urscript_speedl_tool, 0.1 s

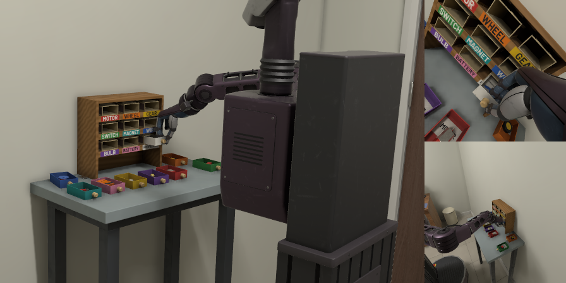R -119 350 1711, -14 99 7, -84 -16 53, 0, tips 13 33 105, 20 47 105, 5 45 105, -8 36 47, -18 35 42. Base. Camera 1297, 1 20 98, 100 -5 0

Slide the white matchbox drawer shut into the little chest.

speedl(in_tool([0.014, -0.010, -0.051, -0.38, -0.08, 0.23]), a=5)
rq_move(229)
set_thumb([-0.001, -0.025, 0.001])
set_index([0.001, 0.023, 0.001])
set_middle([0.000, 0.032, 0.001])
set_ring([0.000, 0.000, 0.000])
set_little([0.000, 0.000, 0.000])
set_base([0.000, 0.000, 0.00])
